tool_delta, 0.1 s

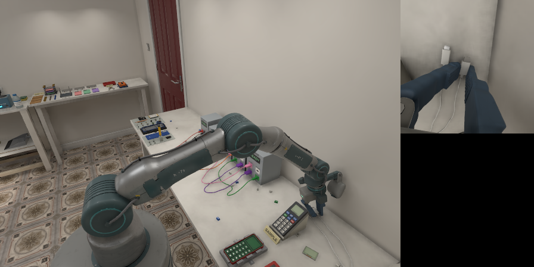R 459 765 696, 26 96 4, 95 -27 13, 15. Base. Camera 776, -2 47 88, 100 5 0

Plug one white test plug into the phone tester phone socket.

R500502492500500500497 B500500500
